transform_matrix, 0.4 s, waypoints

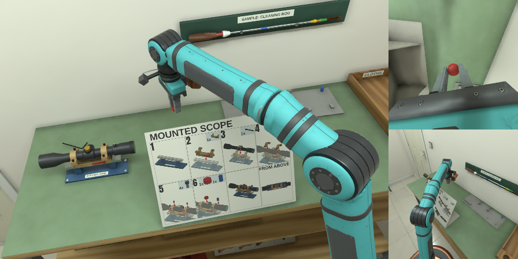R 672 435 1038, 0 -1 -100, 94 33 0, 25. Base. Camera -147 447 1757, 69 -6 -72, -15 -99 -7
matrix: -0.330 0.944 0.002 0.672 0.944 0.330 -0.006 0.435 -0.006 0.000 -1.000 1.038; gripper: 0.025
base: 0.000 0.000 0.000

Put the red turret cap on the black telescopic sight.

matrix: -0.789 0.614 -0.004 0.655 0.614 0.789 0.003 0.513 0.005 0.000 -1.000 1.056; gripper: 0.021
base: 0.000 -0.001 0.000
